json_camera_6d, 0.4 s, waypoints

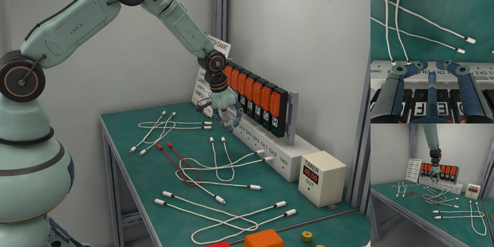R 156 7 1406, 29 82 49, 10 -54 84, 21, tips 0 -19 146, 15 9 146, -15 9 146. Base. Camera 681, -2 -92 -40
{"arm": {"position": [0.156, 0.007, 1.406], "rotation": [-0.952, 0.192, 0.239, 0.102, -0.538, 0.837], "gripper": 0.021, "thumb": [0.000, -0.019, 0.146], "index": [0.015, 0.009, 0.146], "middle": [-0.015, 0.009, 0.146]}, "base": [0.000, 0.000, 0.000]}

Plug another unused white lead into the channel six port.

{"arm": {"position": [0.147, 0.003, 1.479], "rotation": [-0.701, -0.336, 0.630, 0.709, -0.431, 0.559], "gripper": 0.024, "thumb": [0.000, -0.020, 0.147], "index": [0.017, 0.010, 0.147], "middle": [-0.018, 0.010, 0.147]}, "base": [0.000, 0.000, 0.000]}
